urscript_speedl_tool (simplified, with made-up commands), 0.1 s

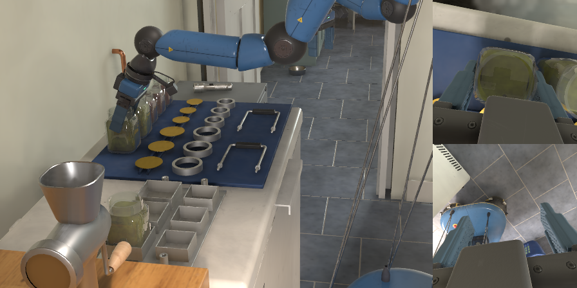R 319 592 2131, 0 100 0, 62 0 79, 94. L -264 591 1545, -40 91 10, 24 0 97, 74. Base. Camera 677, -2 40 92, 100 5 0

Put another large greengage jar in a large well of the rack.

right: speedl(in_tool([0.000, 0.000, 0.000, 0.00, 0.00, 0.00]), a=5)
right: rq_move(0)
left: speedl(in_tool([0.032, -0.041, -0.102, 0.00, 0.00, 0.00]), a=5)
left: rq_move(87)
set_base([0.000, 0.000, 0.00])
